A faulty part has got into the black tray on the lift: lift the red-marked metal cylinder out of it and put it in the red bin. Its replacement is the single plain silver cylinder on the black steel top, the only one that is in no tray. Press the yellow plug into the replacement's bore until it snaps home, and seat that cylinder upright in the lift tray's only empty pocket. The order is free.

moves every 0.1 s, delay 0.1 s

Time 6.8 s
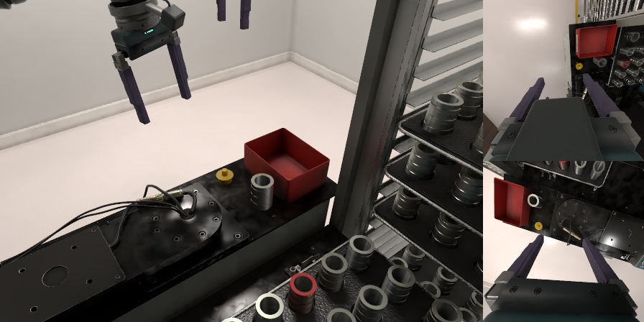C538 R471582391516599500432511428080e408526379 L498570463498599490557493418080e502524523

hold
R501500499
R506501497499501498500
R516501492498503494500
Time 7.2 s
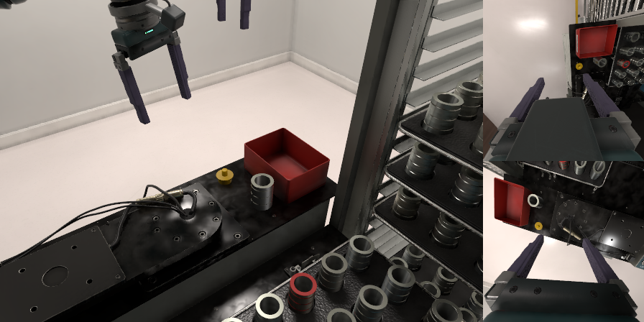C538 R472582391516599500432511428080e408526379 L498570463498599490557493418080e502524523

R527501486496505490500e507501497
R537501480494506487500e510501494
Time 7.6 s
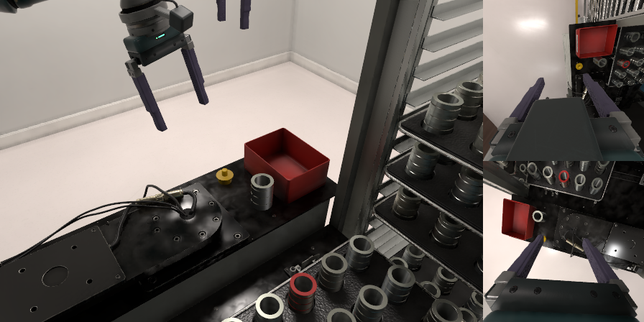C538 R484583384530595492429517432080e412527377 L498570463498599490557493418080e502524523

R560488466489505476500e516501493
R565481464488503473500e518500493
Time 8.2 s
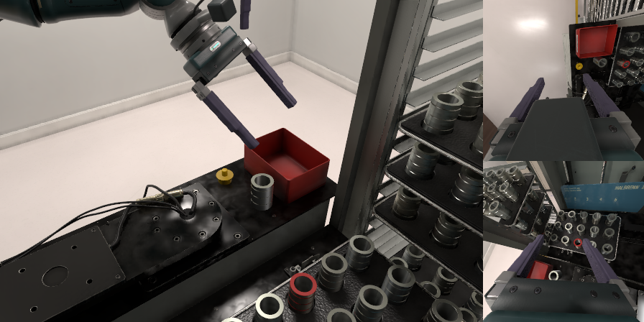C538 R522571364574561471442536427080e425526372 L498570463498599490557493418080e502524523

R550460491484482477500e520492492
R541465499483478482500e519490492
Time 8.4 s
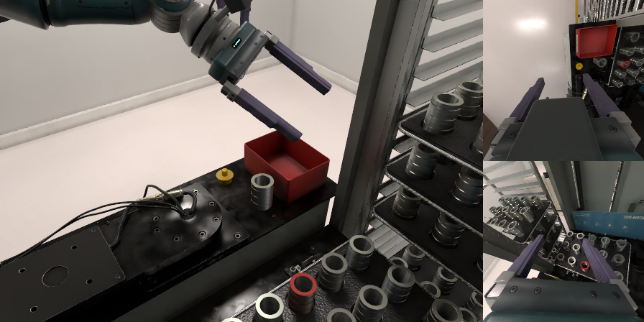C538 R534562360586544473456537418080e429525370 L498570463498599490557493418080e502524523

R532474506484476487500e518489492
R522486509484475494500e516488492
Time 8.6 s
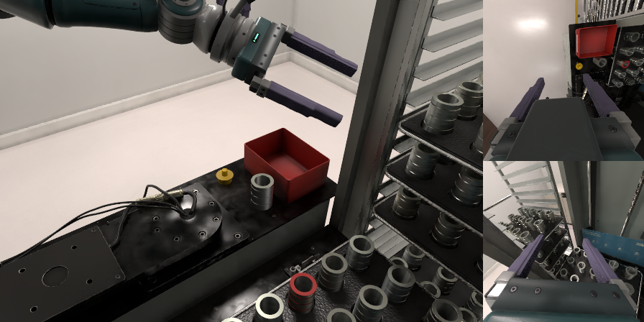C538 R542556360594530483474530408080e433522368 L498570463498599490557493418080e502524523

R511498509485475500500e514487493
R501508505486477506500e513486493
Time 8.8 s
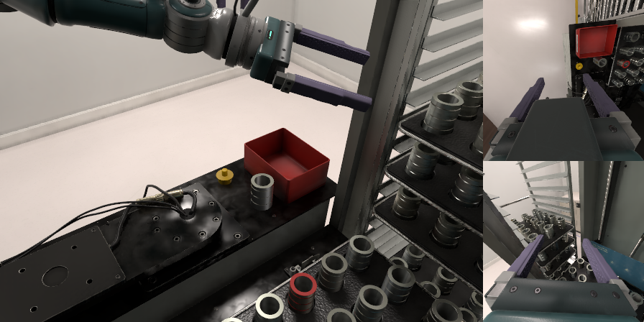C538 R546554362596527497492520402080e436520367 L498570463498599490557493418080e502524523

R493517499488479511500e509487495
R486523493489483514500
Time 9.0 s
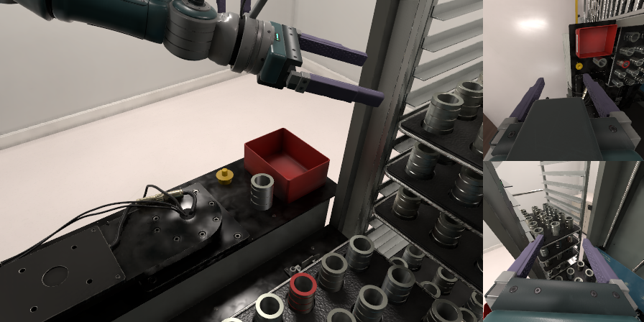C538 R545556363594532510507510401080e438517366 L498570463498599490557493418080e502524523

R481523488491487515500
R479522486492490516500
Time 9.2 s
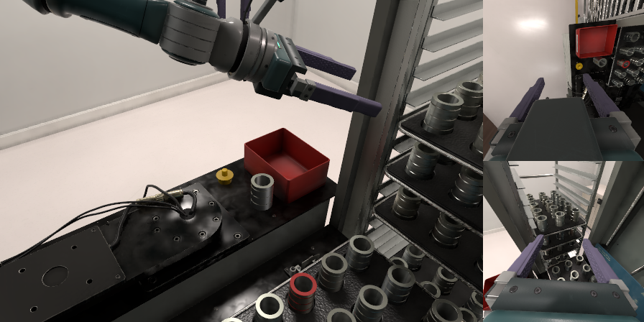C538 R541562361587545519519503402080e439515365 L498570463498599490557493418080e502524523

R479519485494493515500
R481515486495495512500
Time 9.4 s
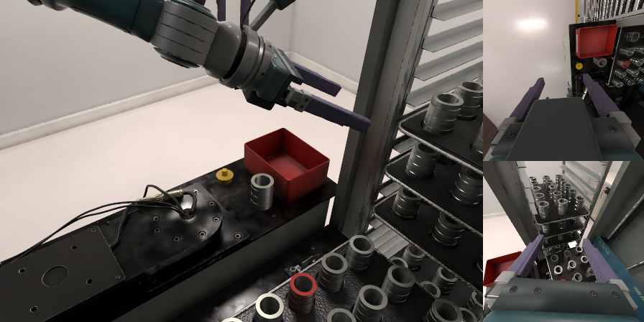C538 R538565358582553521524501403080e440512364 L498570463498599490557493418080e502524523

R485511489496497509500
R491506494498499505500
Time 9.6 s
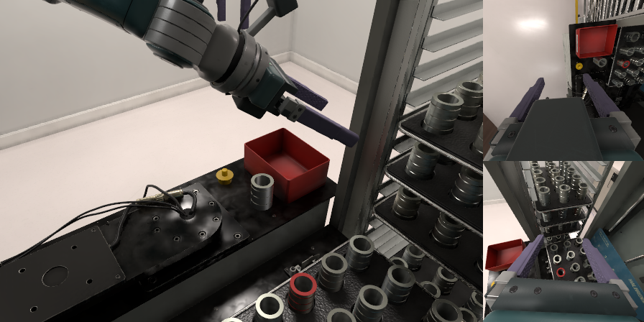C538 R533568355576561521527500404080e441511364 L498570463498599490557493418080e502524523

R497502497
R499501500500500501500
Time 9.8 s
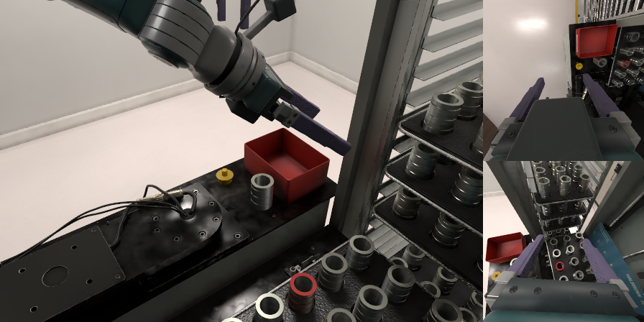C538 R532569354575563521527500404080e440511363 L498570463498599490557493418080e502524523

hold
R500500500
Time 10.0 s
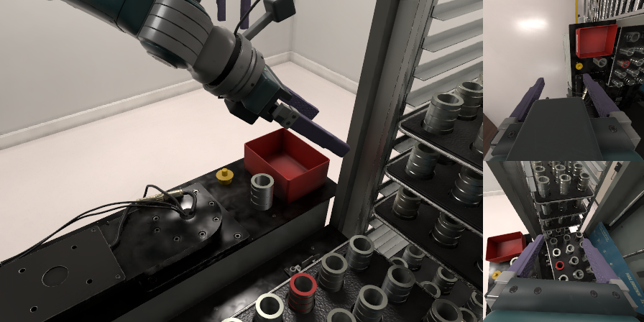C538 R532569354575563521527500404080e441511363 L498570463498599490557493418080e502524523

hold
R501501500 L500501500
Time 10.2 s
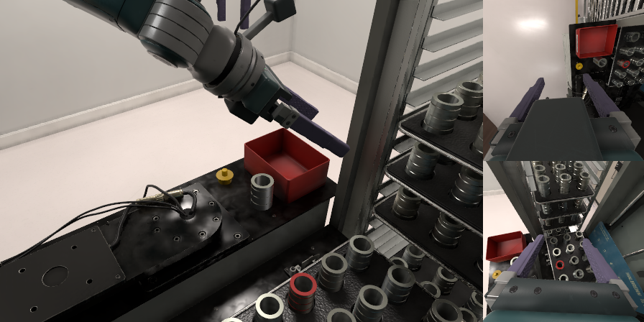C538 R532569354575563521527500404080e441511363 L498570463498599490557493418080e502524523

R500504500e500507501 L500504500e500504500
R500508500e499511501 L500509500e500509500
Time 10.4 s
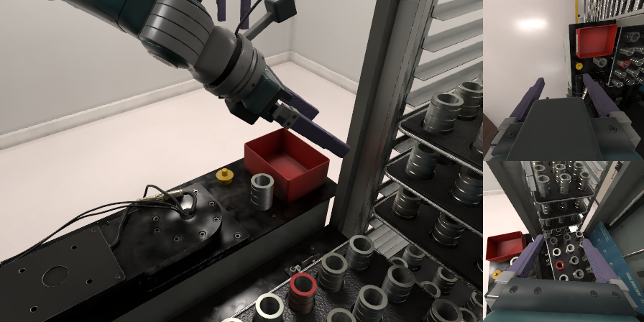C538 R533570354575563521527500404080e441512364 L498570463498599490557493418080e502525523

R500513500e499515500 L500513500e500514500
R501517500e500517500 L500517500e500518500
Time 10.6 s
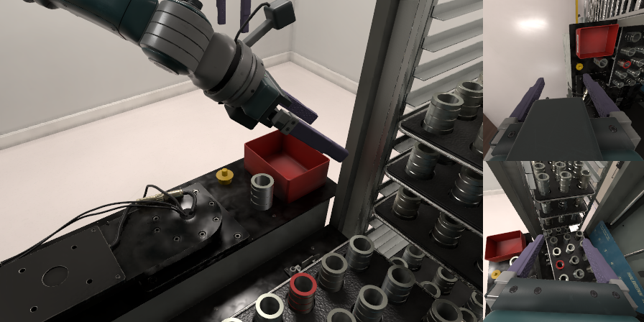C538 R532572354575563521527500404080e441515364 L498573463498599490557493418080e502528523

R500522500e500521500 L500521500e500521500
R500525500e501524501 L500525500e499523501
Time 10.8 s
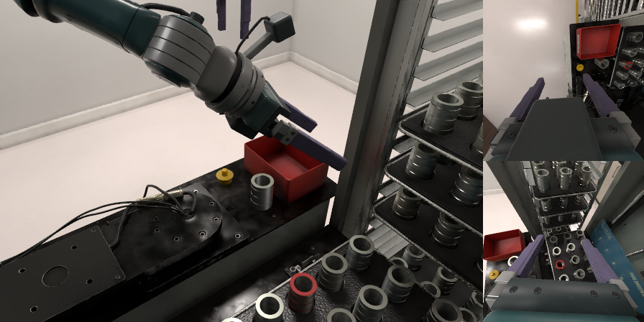C538 R532577354575563521527500404080e441519364 L498578463498599490557493418080e502532523

R500526500e501525501 L500526500e499523501
R500524500e501523501 L500524500e499522501
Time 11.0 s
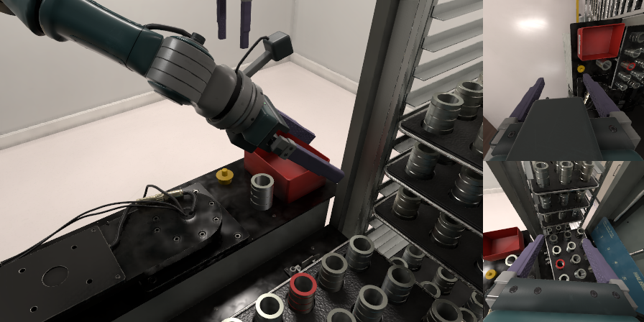C538 R533584354575563521527500404080e441524364 L498584463498599490557493418080e502537523

R500522500e500521500 L500522500e500521501
R500521500e500521500 L500521500e500521500
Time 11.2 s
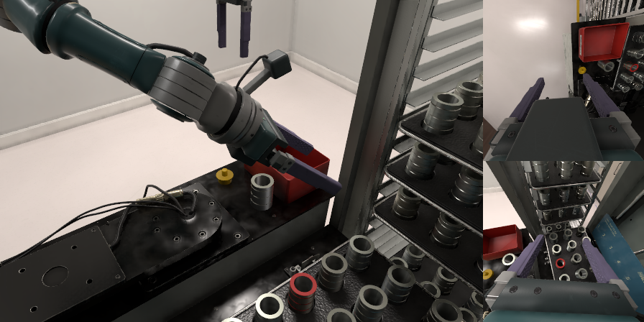C538 R533587354575563521527500404080e441529364 L498588463498599490557493418080e502541523

R500520500e499521499 L500520500e500521500
R500521500e500521500 L500521500e500521500
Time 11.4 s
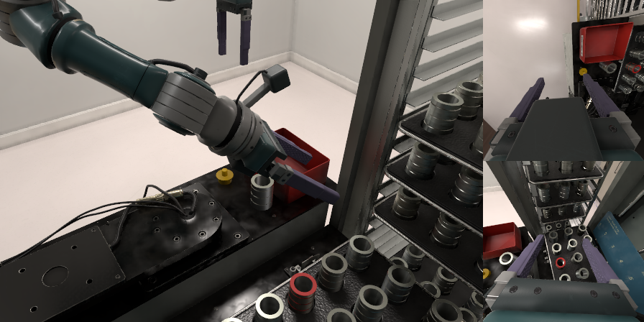C538 R533591354575563521527500404080e441533364 L498592463498599490557493418080e502546523

R500521500e500520500 L500520500e500521500
R500521500e500521500 L500521500e500521500
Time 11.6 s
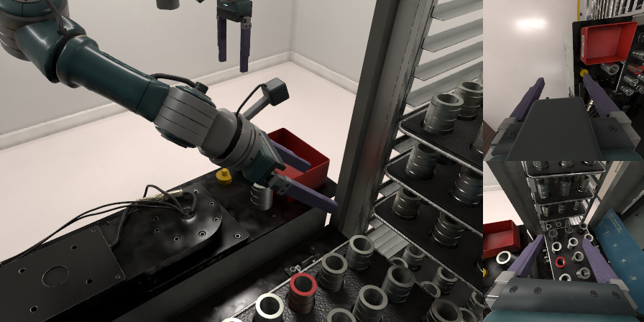C538 R533597354575563521527500404080e441538364 L498598463498599490557493418080e502550523

R500520500e500521500 L500521500e500521500
R500521500e500521500 L500521500e500521500
